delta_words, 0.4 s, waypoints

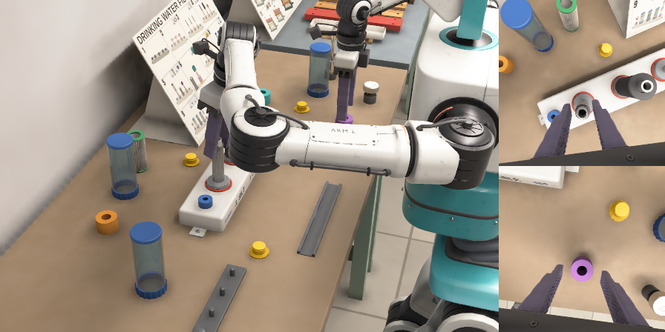R 237 889 1567, 0 100 0, 31 0 95, 67. L -66 811 1268, -17 98 11, 54 0 84, 37. Base. Camera 1807, 0 56 83, 100 0 0

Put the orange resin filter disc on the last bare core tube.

R right 0 L left 36 up 54 near 16 tipaway 1 ccw 2 tipleft 1 open 7 B500500500
